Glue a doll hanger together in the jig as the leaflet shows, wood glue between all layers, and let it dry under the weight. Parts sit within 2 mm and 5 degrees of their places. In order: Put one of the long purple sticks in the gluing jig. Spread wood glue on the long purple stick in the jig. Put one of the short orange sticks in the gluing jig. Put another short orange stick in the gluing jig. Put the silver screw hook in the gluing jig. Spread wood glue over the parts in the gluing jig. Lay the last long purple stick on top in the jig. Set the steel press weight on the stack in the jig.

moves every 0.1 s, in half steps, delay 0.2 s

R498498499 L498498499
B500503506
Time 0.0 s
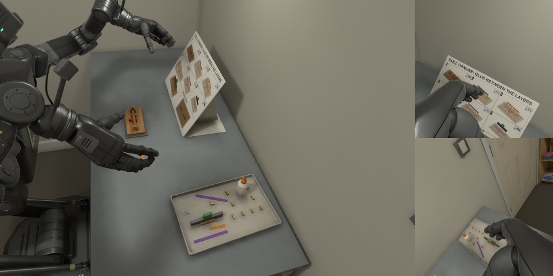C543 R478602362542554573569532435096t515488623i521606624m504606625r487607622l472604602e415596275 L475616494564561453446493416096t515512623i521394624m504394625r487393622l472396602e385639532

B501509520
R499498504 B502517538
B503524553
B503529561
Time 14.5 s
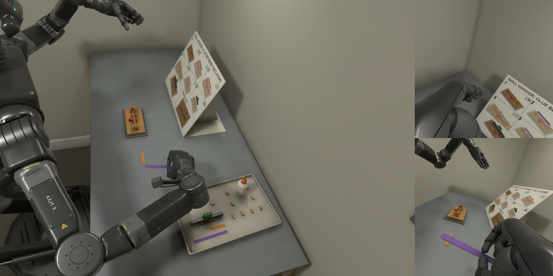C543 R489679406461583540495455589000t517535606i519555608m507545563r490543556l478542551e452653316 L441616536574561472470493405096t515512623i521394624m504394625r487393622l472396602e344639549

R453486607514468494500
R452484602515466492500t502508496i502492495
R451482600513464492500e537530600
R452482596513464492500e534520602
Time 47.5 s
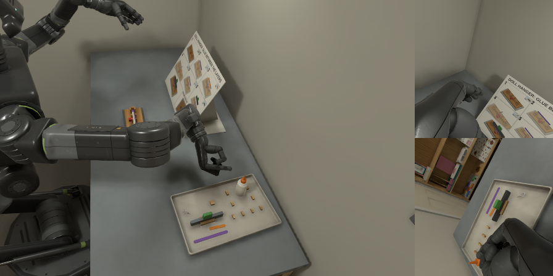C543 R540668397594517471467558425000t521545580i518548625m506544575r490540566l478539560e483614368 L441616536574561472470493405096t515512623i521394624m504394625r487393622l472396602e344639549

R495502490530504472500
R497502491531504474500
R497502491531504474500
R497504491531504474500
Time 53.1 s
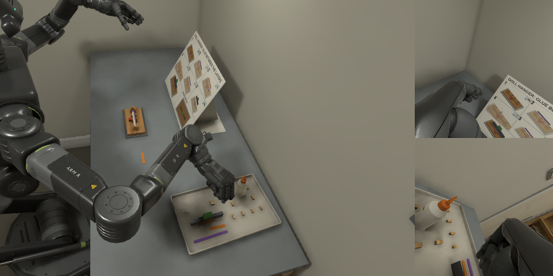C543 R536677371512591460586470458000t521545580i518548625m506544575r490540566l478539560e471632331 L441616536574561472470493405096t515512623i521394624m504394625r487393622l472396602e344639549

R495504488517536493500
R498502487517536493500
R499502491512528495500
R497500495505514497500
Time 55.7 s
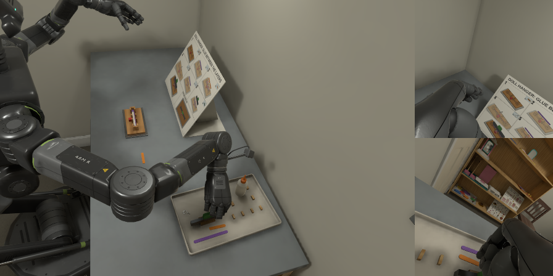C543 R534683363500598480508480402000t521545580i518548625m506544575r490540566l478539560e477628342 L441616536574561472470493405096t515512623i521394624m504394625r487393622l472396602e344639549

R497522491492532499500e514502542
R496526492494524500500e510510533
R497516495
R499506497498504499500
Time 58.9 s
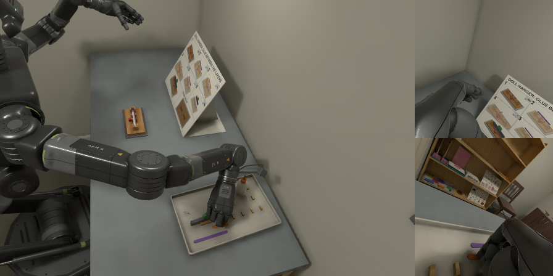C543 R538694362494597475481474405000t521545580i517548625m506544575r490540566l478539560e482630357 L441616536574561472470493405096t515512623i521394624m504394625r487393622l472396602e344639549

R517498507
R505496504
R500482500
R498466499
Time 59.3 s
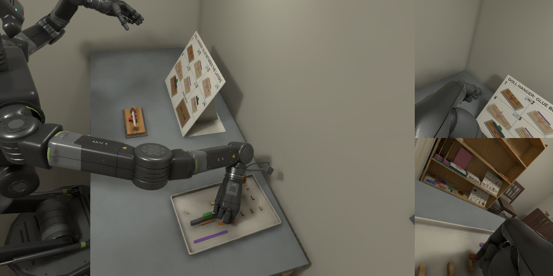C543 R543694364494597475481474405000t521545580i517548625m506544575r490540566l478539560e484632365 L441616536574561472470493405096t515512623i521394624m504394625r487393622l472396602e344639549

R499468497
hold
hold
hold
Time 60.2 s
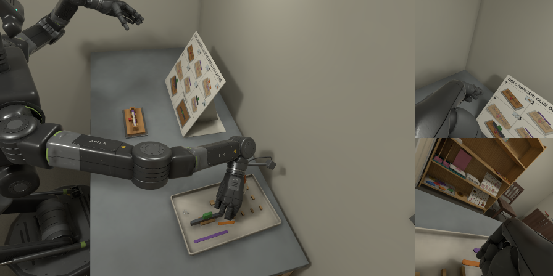C543 R543687364494597475481474405000t521545580i517548624m506544575r490540566l478539560e483628363 L441616536574561472470493405096t515512623i521394624m504394625r487393622l472396602e344639549

hold
Rt500500502i499503501
Rt499499516i498517504
Rt497482537i497538503
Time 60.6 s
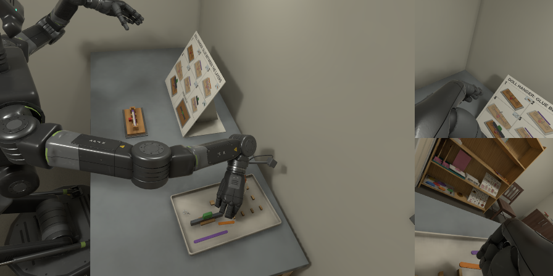C543 R543685364494597475481474405000t521545580i517548624m506544575r490540566l478539560e483628363 L441616536574561472470493405096t515512623i521394624m504394625r487393622l472396602e344639549

Rt495454541i499542501
Rt496449525i500536496
Rt498462506i501526495l501501500
Rt499483497i500515496
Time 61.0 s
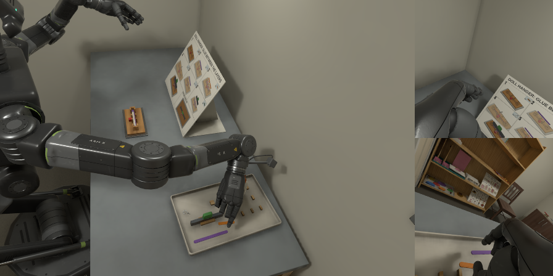C543 R543685364494597475481474405034t517515624i515586628m506544575r490540566l478539560e483628363 L441616536574561472470493405096t515512623i521394624m504394625r487393622l472396602e344639549

Rt499493498
hold
R496494499503498499500t500507501i500493501
R497490497507492498500t500513501i500489501
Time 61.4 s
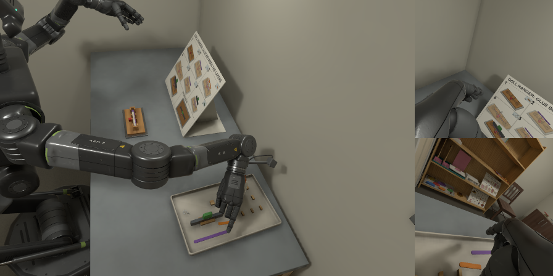C543 R543685364494597475481474405071t515489623i515605624m506544575r490540566l479539560e483628363 L441616536574561472470493405096t515512623i521394624m504394625r487393622l472396602e344639549

R497492495515484499500t500514500i500489501
R496500492521478499500t500512495i500489495e487480443
R494510492525474500500t500511488i500487487
R494520492526472498500t501511484i501487483
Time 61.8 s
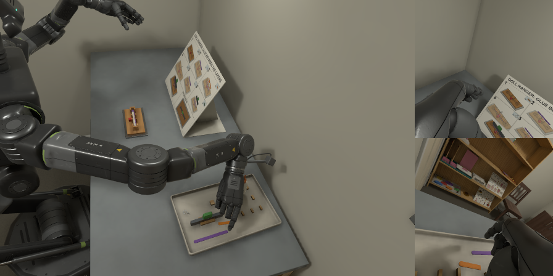C543 R543685364496598479486479403054t515501624i515595625m506544575r490540566l479539560e483626358 L441616536574561472470493405096t515512623i521394624m504394625r487393622l472396602e344639549

R496532494523474499500t501509487i501490488
R497540497518480497500t501511493i501490495
R496534499511488499500t501510498i501490499
Rt501511500i501488500
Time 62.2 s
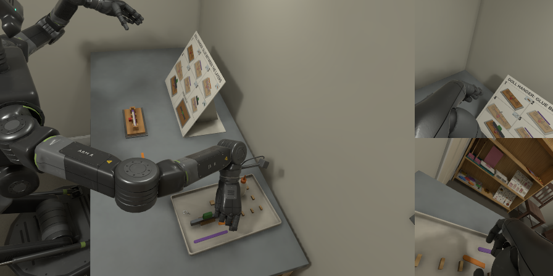C543 R542690363500600497505497400028t516516608i516576608m506544575r490540566l479539560e479625346 L441616536574561472470493405096t515512623i521394624m504394625r487393622l472396602e344639549

R498502499t501508500i501495500
Ri501495500
Rt500504500
Rt499495499i500497499l500500499
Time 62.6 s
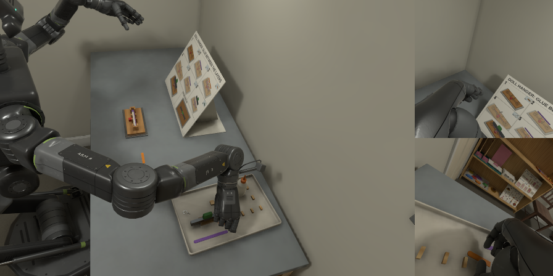C543 R542694363500600500509500400011t517529607i518565608m506543574r490540566l479539560e478626343 L441616536574561472470493405096t515512623i521394624m504394625r487393622l472396602e344639549

Rt500499498i501494498m500500497r500500498l500500497
Rt500502500i500499500m501500500r499500500l500499500
Rt501503501m500500501r500500501l500500501
Rt500500501i499501501r500500501
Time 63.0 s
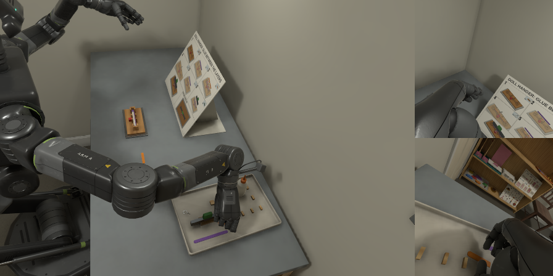C543 R542694363500600500509500400009t517528606i519560607m506543573r490540565l479539558e478626343 L441616536574561472470493405096t515512623i521394624m504394625r487393622l472396602e344639549

Rt500501499i500498499m500500499r500500499l500500499
Rt500502500i500501500m500501500r500499500l501500500
Rt500502500i500501500m500500501r500500501
Rm500500501r500500501
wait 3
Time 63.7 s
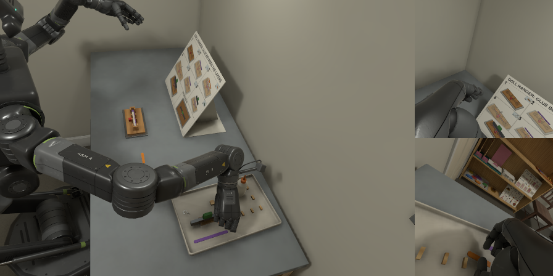C543 R542694363500600500509500400006t518532606i518562608m506543574r490540566l479539560e478626343 L441616536574561472470493405096t515512623i521394624m504394625r487393622l472396602e344639549

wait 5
R498500499
R498504499
R500506500
R499508502
R497508501
R497508501
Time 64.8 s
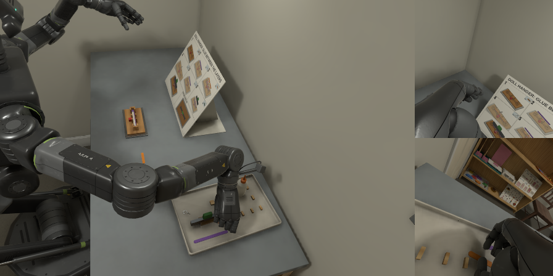C543 R543695363500600500509500400006t518532606i518562608m506543574r490540566l479539560e478627343 L441616536574561472470493405096t515512623i521394624m504394625r487393622l472396602e344639549

R498508499
R498508499
R498508499
R498506499
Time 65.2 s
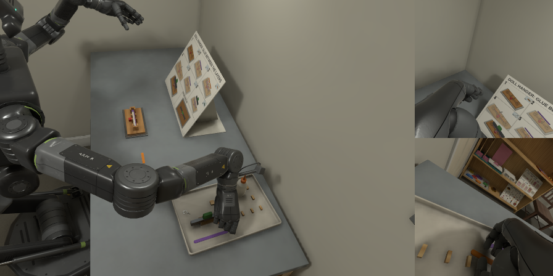C543 R542697363500600500509500400006t518532606i518562608m506543574r490540566l479539560e478628344 L441616536574561472470493405096t515512623i521394624m504394625r487393622l472396602e344639549

R498506499
R498506499
R498498499
hold
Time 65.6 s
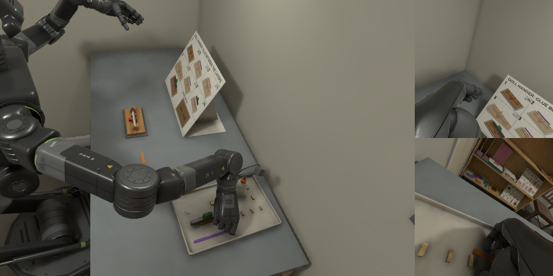C543 R542699363500600500509500400005t518532606i518562607m506543574r490540566l479539560e478628344 L441616536574561472470493405096t515512623i521394624m504394625r487393622l472396602e344639549

hold
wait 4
Rt500505500i500496501
hold
R499498502i500495500
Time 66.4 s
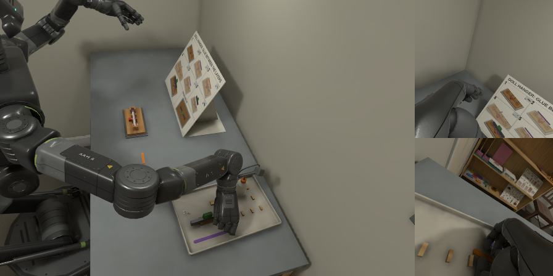C543 R542699363500600500509500400005t518532606i518562607m506543574r490540566l479539560e478629344 L441616536574561472470493405096t515512623i521394624m504394625r487393622l472396602e344639549

R499498502i501495500
Ri501495500
Rt500498499i500499499
Rt500501497i500497497m500500498r500500498l500500498
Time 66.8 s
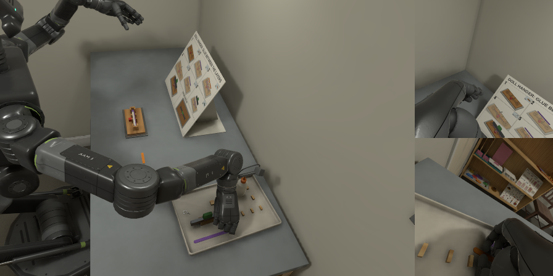C543 R543699363500600500509500400000t517537607i518557608m506543574r490540566l479539560e478628344 L441616536574561472470493405096t515512623i521394624m504394625r487393622l472396602e344639549

Rt501505496i501496496m500500497r500500497
R498492499m500500497r500500497l500500497
R498484499t501507497i501494498m500500497r500500497
R498472499m500500497r500500497l501501497
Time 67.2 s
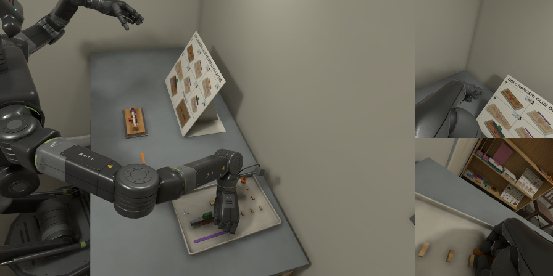C543 R543699363500600500509500400000t518535606i519556607m506543573r490540565l479539558e478629344 L441616536574561472470493405096t515512623i521394624m504394625r487393622l472396602e344639549

R498464499m500500497r500500497
R497468501t500507497i501493497m500500497r500500497l501501498
Ri501493496m500500497r500500497l500500498
hold
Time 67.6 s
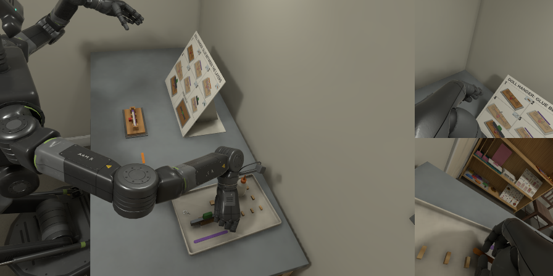C543 R543695363500600500509500400000t518536606i519556608m506544569r490540561l479540555e478627343 L441616536574561472470493405096t515512623i521394624m504394625r487393622l472396602e344639549

Rt501508497m500500497r500501498l500500498
hold
R497494501500498500500
R492482506501492504500m500501498r499501499l500501499
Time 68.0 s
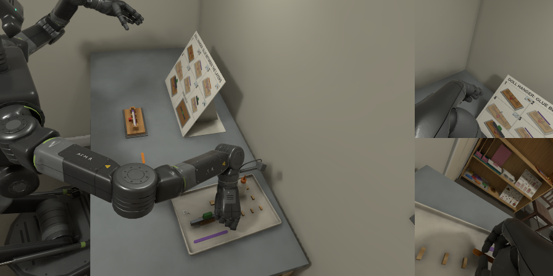C543 R543693363500600500509500400000t517535606i519556608m506544565r490540558l479540553e478627343 L441616536574561472470493405096t515512623i521394624m504394625r487393622l472396602e344639549

R488470511503486509500
R481466519505478516500
R477470526506470521500m500501500r500501499
R476476530505466523500
